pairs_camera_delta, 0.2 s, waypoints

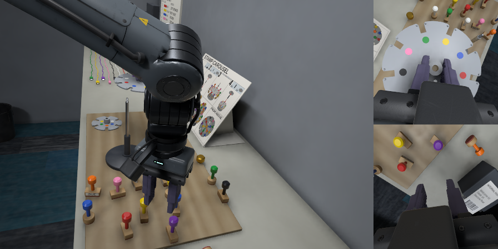R -50 146 486, -11 87 48, 94 25 -23, 38. L -147 -163 841, 26 96 -4, -81 19 -55, 23. Base. Camera 537, 11 -87 -48

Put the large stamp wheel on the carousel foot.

R: position x=+0 y=+0 z=+0 | L: position x=-13 y=+26 z=-57 rotation rx=-1.2 ry=+5.2 rz=+2.9 grip=-23 | base forward=+0 left=+0 turn_left=+0.0
